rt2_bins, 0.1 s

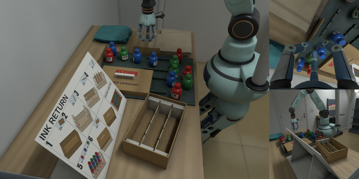R 423 -113 127, -1 2 -100, -2 100 2, 23, tips 0 -19 147, 17 10 147, -17 10 147. Base. Camera 304 931 732, 13 -71 -69, -98 -17 -1

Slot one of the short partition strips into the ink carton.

0 129 127 127 128 128 128 214 128 128 128 128 128 128 128 128 128 128 128 128
